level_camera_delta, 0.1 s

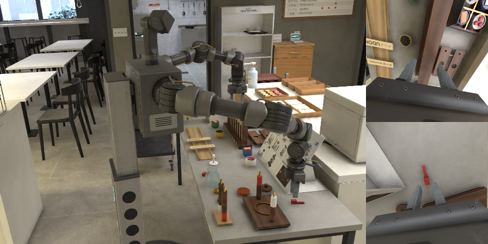R 451 800 1249, 0 100 -1, -4 -1 -100, 28. L 317 629 2009, 0 100 1, 99 0 11, 53. Base. Camera 855, -1 35 94, 100 3 0

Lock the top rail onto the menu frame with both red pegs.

R499500500 L485484462499506499476 B500500500
